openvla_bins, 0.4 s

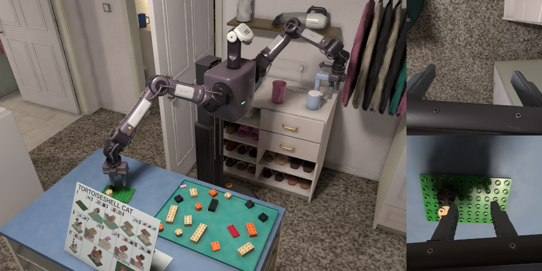R -410 231 1670, 3 82 57, 100 3 -9, 46. L 715 -238 1888, 3 82 57, 57 -48 67, 110. Base. Camera 2036, -3 -82 -57

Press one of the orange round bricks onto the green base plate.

195 135 109 126 81 98 106 128 128 128 128 128 128 255 128 128 128
